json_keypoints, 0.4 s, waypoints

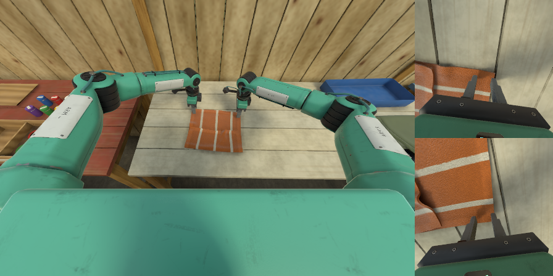R 675 -181 830, 0 0 -100, 99 -11 0, 34. L 707 77 828, 0 0 -100, 100 -10 0, 32. Base. Head 0 58. Camera 126 -1 1439, 53 0 -85, 0 -100 0
{"right": {"points": [675.4, -180.0, 950.0, 648.8, -177.6, 830.0, 702.0, -183.5, 830.0]}, "left": {"points": [707.8, 76.3, 948.1, 733.1, 74.0, 828.0, 681.7, 79.1, 828.2]}, "base": [0.0, 0.0, 0.000], "head": [0.000, 1.011]}

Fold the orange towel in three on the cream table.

{"right": {"points": [676.2, -179.2, 937.0, 648.8, -177.4, 817.2, 702.0, -183.3, 816.9]}, "left": {"points": [710.5, 75.5, 935.7, 735.9, 73.1, 815.6, 684.1, 78.6, 815.8]}, "head": [-0.001, 1.009]}
